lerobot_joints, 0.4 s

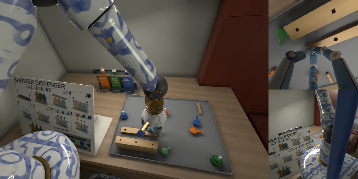R joints 25 46 -27 113 41 31 -117, 346 -309 47, 0 0 -100, 81 58 0, 5, tips 0 -9 148, 10 6 147, -9 5 148. Torso joints 573. Base. Camera 77 -324 538, 71 21 -68, 20 -98 -9
{"j1.pos": 24.8, "j2.pos": 46.2, "j3.pos": -27.5, "j4.pos": 113.2, "j5.pos": 41.3, "j6.pos": 30.6, "j7.pos": -117.3, "grip.pos": 4, "thumb_x.pos": 0.0, "thumb_y.pos": -9.4, "thumb_z.pos": 147.6, "index_x.pos": 10.1, "index_y.pos": 6.2, "index_z.pos": 147.4, "middle_x.pos": -9.5, "middle_y.pos": 5.5, "middle_z.pos": 147.6, "t1.pos": 573.2, "forward.pos": 0.0, "left.pos": 0.0, "turn_left.pos": 0.0}

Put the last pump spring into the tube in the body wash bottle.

{"j1.pos": 23.7, "j2.pos": 44.4, "j3.pos": -28.9, "j4.pos": 113.5, "j5.pos": 39.7, "j6.pos": 32.2, "j7.pos": -116.0, "grip.pos": 0, "thumb_x.pos": 0.0, "thumb_y.pos": -8.1, "thumb_z.pos": 145.0, "index_x.pos": 7.5, "index_y.pos": 4.3, "index_z.pos": 144.8, "middle_x.pos": -6.8, "middle_y.pos": 3.7, "middle_z.pos": 145.0, "t1.pos": 573.2, "forward.pos": -0.1, "left.pos": 0.1, "turn_left.pos": 0.0}
